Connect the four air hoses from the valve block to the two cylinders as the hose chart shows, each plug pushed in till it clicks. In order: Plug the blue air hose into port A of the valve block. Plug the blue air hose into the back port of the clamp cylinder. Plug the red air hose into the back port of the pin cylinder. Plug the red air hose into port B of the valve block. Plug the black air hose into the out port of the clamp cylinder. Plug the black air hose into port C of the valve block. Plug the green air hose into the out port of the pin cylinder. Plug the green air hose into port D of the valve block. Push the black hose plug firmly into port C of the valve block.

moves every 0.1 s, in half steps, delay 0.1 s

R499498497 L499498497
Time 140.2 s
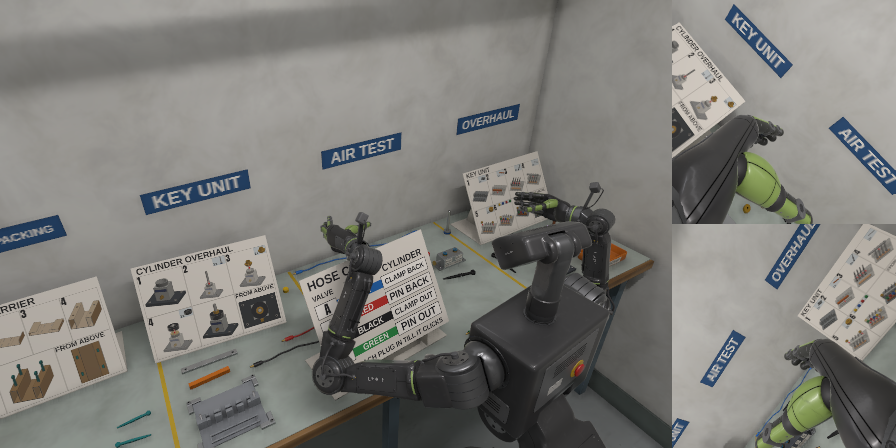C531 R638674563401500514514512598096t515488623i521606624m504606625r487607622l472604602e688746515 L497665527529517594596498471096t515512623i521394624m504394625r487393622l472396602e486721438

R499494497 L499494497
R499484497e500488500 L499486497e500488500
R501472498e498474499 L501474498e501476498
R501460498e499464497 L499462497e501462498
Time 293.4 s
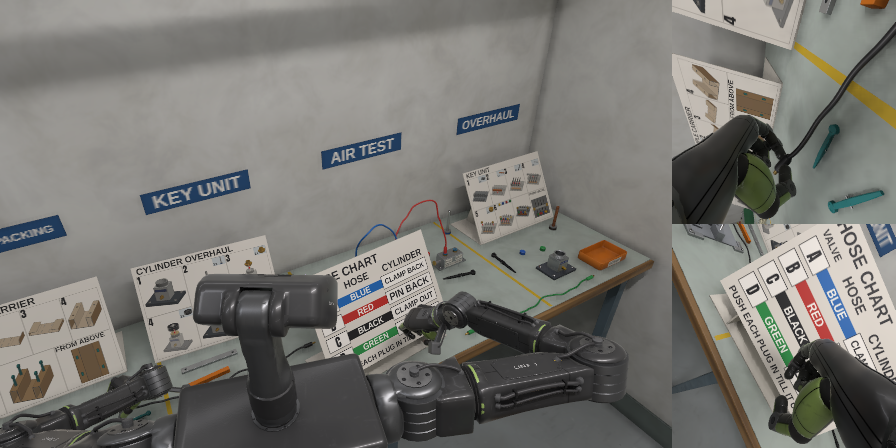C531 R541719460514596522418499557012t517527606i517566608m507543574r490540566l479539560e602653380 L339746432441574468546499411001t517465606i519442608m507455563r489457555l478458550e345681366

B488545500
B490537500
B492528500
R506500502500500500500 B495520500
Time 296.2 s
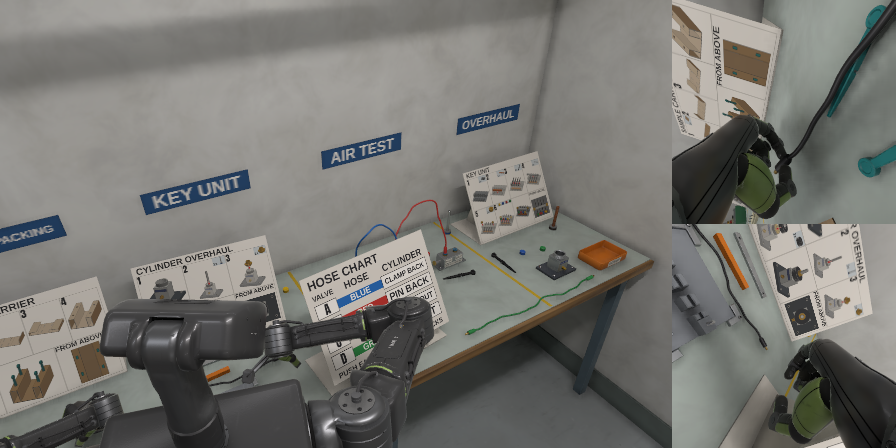C531 R453728459540589523442505582012t517527606i517566608m507543574r490540566l479539560e524670429 L318754420443577470546500411001t518465606i518442607m507455563r489457556l477458551e323683352

R440560583508518497500e403532516 L502514498
R449562586508518499500e410532507 L502512498
R462554581508516499500 L502508498
R473548570506512500500 L500506498
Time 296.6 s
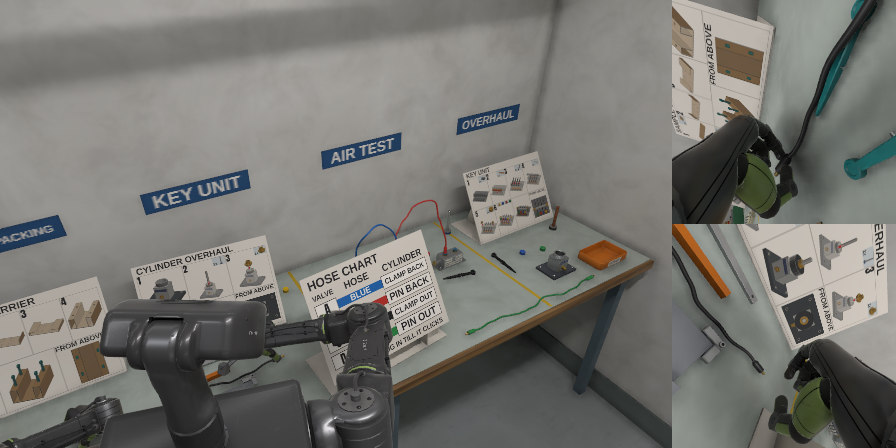C531 R442739475544587521453503588012t517527606i517566608m507543574r490540566l479539560e508675431 L317757420443577470546500411002t519465606i518442607m507455563r489457556l477458551e323684352

R484536553504508502500 L502506498
R493524537504504502500
R500510520
L502498498
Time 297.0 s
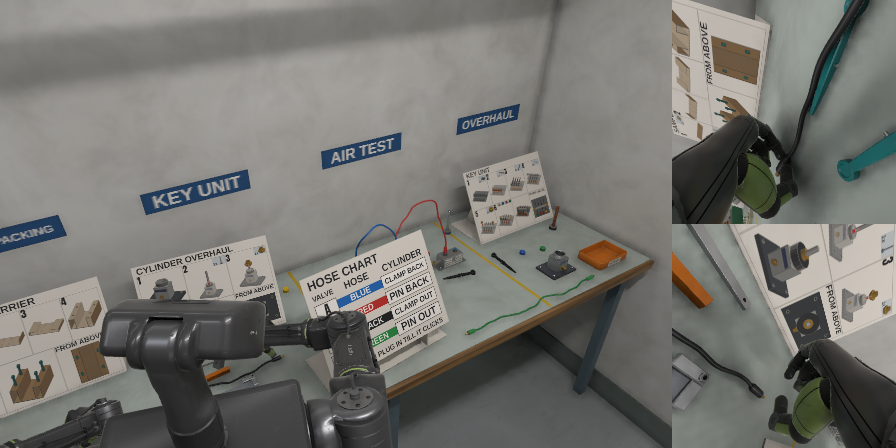C531 R438746485546586521458500591012t517527606i517566608m507543574r490540566l479539560e497680430 L317759420443577470546500411002t519465607i518442607m507455563r489457556l477458551e324685352

hold
hold
hold
hold
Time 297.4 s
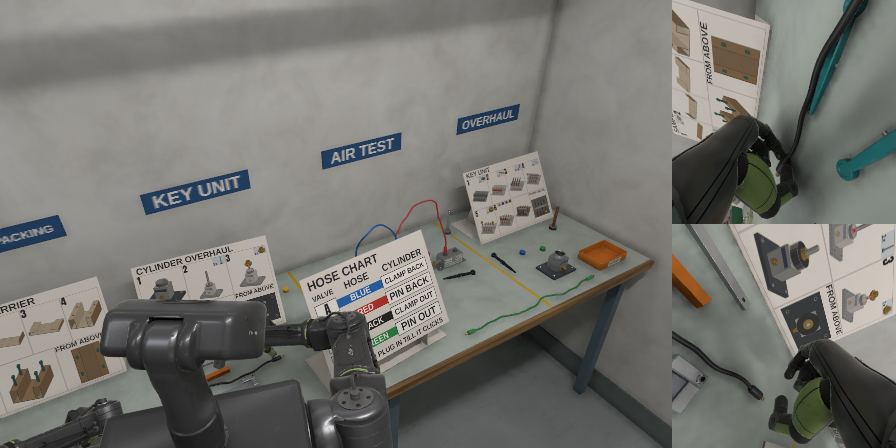C531 R439746486546586521458500591012t517527606i517566608m507543574r490540566l479539560e497680430 L317759420443577470546500411002t519465607i518442607m507455563r489457556l477458551e324685352

R504498500
hold
Lt500491495
hold
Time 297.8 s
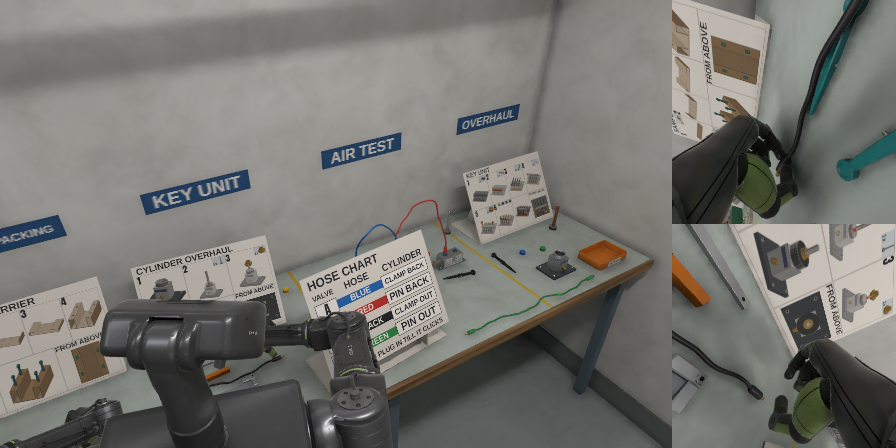C531 R439746486546586521458500591012t517527606i517566608m507543574r490540566l479539560e497680430 L317759420443577470546500411002t519465607i518442607m507455563r489457556l477458551e324685352

hold
R504518498500498500500
R504538496500496500500
R504550494498494502500
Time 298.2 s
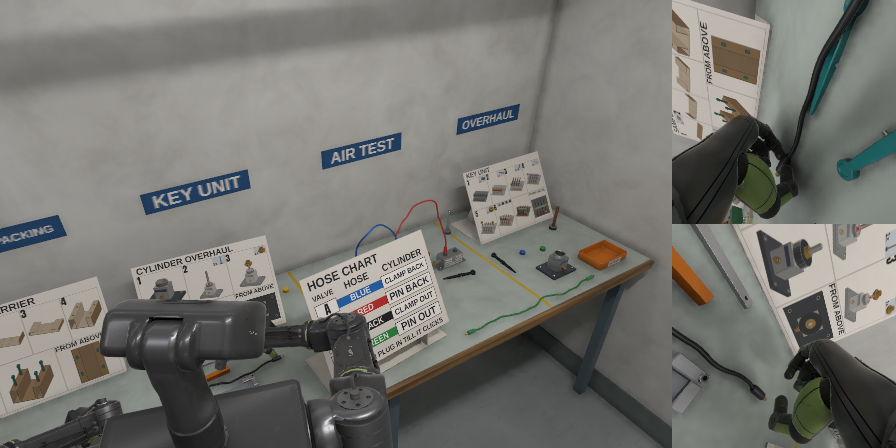C531 R439751485545586522457500590012t517527606i517566608m507543574r490540566l479539560e497682429 L317759420443577470546500411002t519465606i519442607m507455563r489457556l477458551e324685352

R506548496500494502500
R508538499 L502498498
R510526501500498500500e496506496 L502500498
R512516505 L502502498
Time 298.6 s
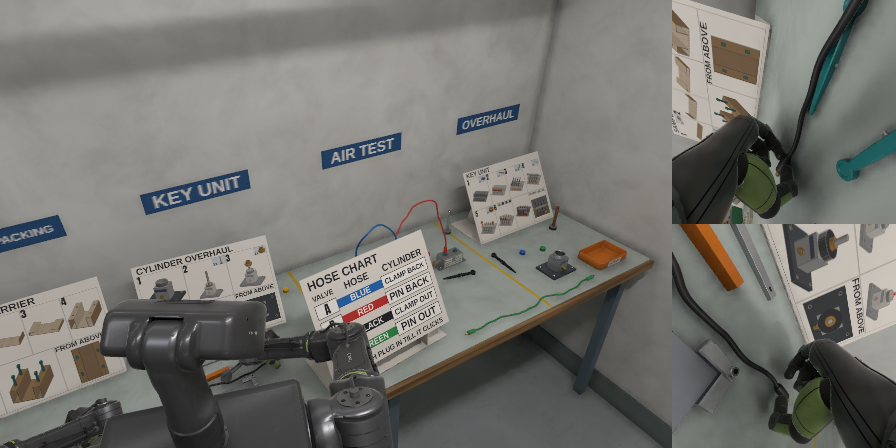C531 R440759485544587523454500589012t517527606i517566608m507543574r490540566l479539560e496686427 L317759420443577470546500411002t519465606i519442607m507455563r489457556l477458551e324685352

R514512505 L502502498t499491496i502509495
L502502498t499490495i502510494
R508504499 Lt499487494i502512493
Lt500485492i503514491
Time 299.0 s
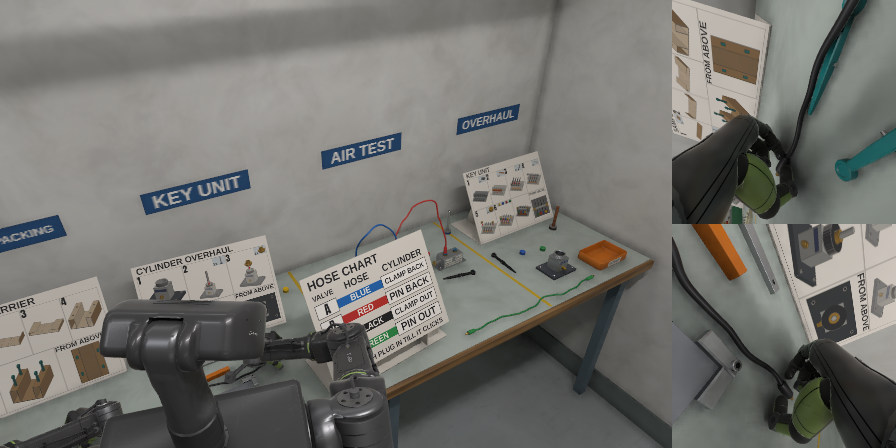C531 R441761486544587523454500589012t517527606i518565607m507543574r490540566l479539560e497686427 L317759420443577470546500411002t518465606i520442607m507455563r489457556l477458551e324685352

Rt501501500 Lt501483491i502516490
Lt503482489i499516488
L502502498t505479488i503519486
hold
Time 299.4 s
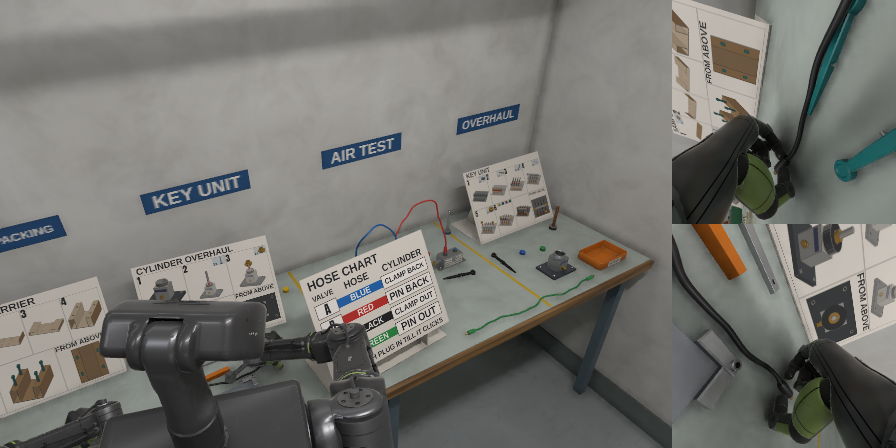C531 R442761486544587523454500589011t517528606i518565607m507543574r490540566l479539560e497686427 L317759420443577470546500411001t516465606i519442607m507455563r489457556l477458551e324685353

Rt500505500i500496501
R506506500 Lt504480488
R506508498
R504508496i500496501
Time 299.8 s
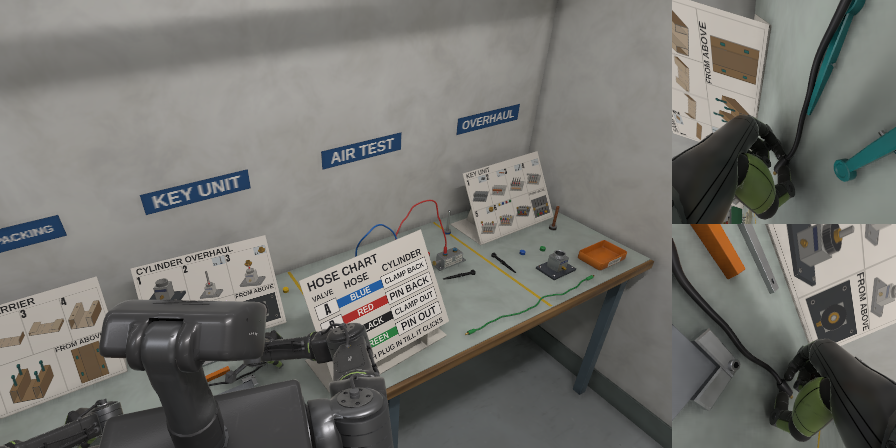C531 R442761487544587523454500589006t517532606i518562607m507543574r490540566l479539560e497686427 L317759420443577470546500411001t516465606i519442607m507455563r489457556l477458551e324685353

hold
Rt500501501i500496501
Rt500502501i500496501
Rt500503500
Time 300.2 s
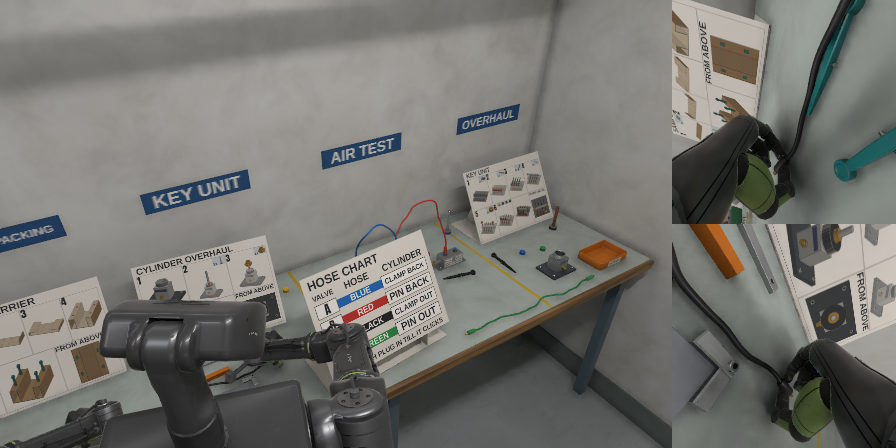C531 R442761487544587523454499589003t517534606i518560607m507543574r490540566l479539560e497686427 L317759420443577470546500411001t516465606i519442607m507455563r489457556l477458551e324685353

Rt501505497i501495497m499500499r500500499l500500499
Rt503513492i503487492m500500497r500500497l500500497
Rt503520487i504481487
Rm500500497r500500497l501501497
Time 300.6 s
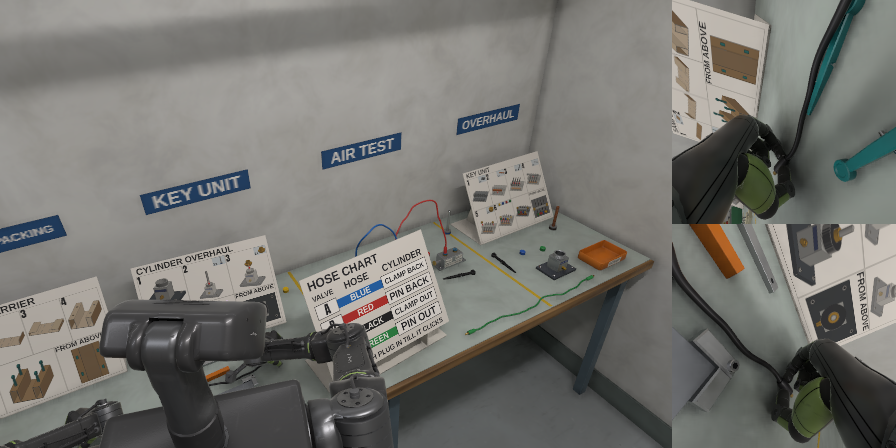C531 R442761487544587523454499589001t518535605i520559606m507543571r490540564l478539557e497686427 L317759420443577470546500411001t516465606i519442607m507455563r489457556l477458551e324685353

Rt502520488i503480488m500500497r500500497l501501498
Rm500500497r500500497l501501498
Rm500500497r500500497l500500498
Rt503520487m500500497r500500497l500500498
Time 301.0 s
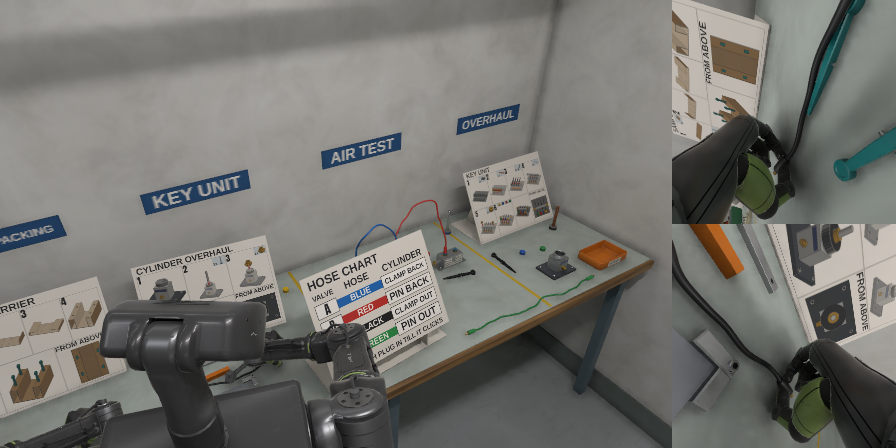C531 R442761487544587523454499589001t517536606i519559607m507543568r490540561l479540555e497686427 L317759420443577470546500411001t516465606i519442607m507455563r489457556l477458551e324685353

hold
R502502494496500504500m500500497r500501498l500501498 L498494500502500496500
R495490492491500513500 L492480501507500487500
R487476491486502525500 L484468501512500475500t505481489i504518487
R481462491481502538500t502519488i504482488m500501498r499501498l500501498 L478464502519502462500t504485492i503515490m500500499l501500499
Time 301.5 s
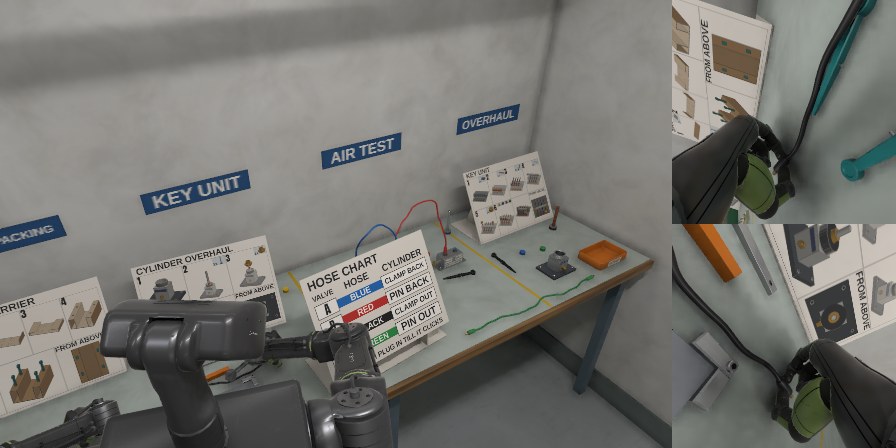C531 R441760486540589521454500589000t518536606i519558607m506543564r491541558l479541552e499686427 L316758420446580472546500411001t516465606i519442607m507455563r489457556l477458551e322684351

R475458486477504544500t501515491i503485490 L474462506523504454500t503490495i502511493r500499499
R473458482476504548500t501510494i502489493m500501498 L475462510524504452500t502489495i502512492r500500499
R466460479476506550500t501508495i502491495m500501499r500501499e534496499 L473460516524504450500t502486493i503514491
R458458477476506550500t501509495i502490494r500502499 L473460520522506450500t502484491i503516489l500500501
